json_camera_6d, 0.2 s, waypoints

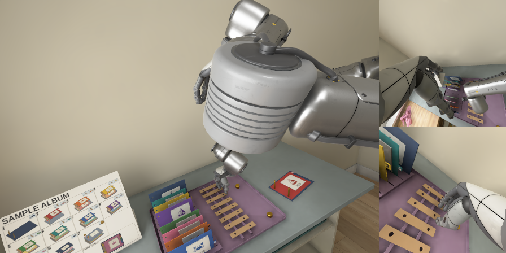R 160 298 891, 18 90 39, -39 -29 87, 25, tips 15 30 134, 25 71 135, 7 71 135, -11 72 131. L 94 -92 603, 18 91 38, 86 4 -51, 104, tips 9 10 133, 25 -112 135, 6 -113 135, -11 -113 131. Base. Camera 690, -18 -91 -38
{"right": {"position": [0.160, 0.298, 0.891], "rotation": [-0.904, 0.309, -0.297, -0.388, -0.295, 0.873], "gripper": 0.025, "thumb": [0.015, 0.030, 0.134], "index": [0.025, 0.071, 0.135], "middle": [0.007, 0.071, 0.135], "ring": [-0.011, 0.072, 0.131]}, "left": {"position": [0.094, -0.092, 0.603], "rotation": [0.478, -0.421, 0.771, 0.859, 0.042, -0.510], "gripper": 0.104, "thumb": [0.009, 0.010, 0.133], "index": [0.025, -0.112, 0.135], "middle": [0.006, -0.113, 0.135], "ring": [-0.011, -0.113, 0.131]}, "base": [0.000, 0.000, 0.000]}

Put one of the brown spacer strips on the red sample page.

{"right": {"position": [0.165, 0.316, 0.898], "rotation": [-0.904, 0.308, -0.298, -0.388, -0.295, 0.873], "gripper": 0.026, "thumb": [0.015, 0.030, 0.134], "index": [0.025, 0.071, 0.135], "middle": [0.007, 0.072, 0.136], "ring": [-0.011, 0.072, 0.131]}, "left": {"position": [0.094, -0.092, 0.603], "rotation": [0.478, -0.420, 0.771, 0.859, 0.043, -0.510], "gripper": 0.104, "thumb": [0.009, 0.010, 0.133], "index": [0.025, -0.112, 0.135], "middle": [0.006, -0.113, 0.135], "ring": [-0.011, -0.113, 0.131]}, "base": [0.000, 0.000, 0.000]}
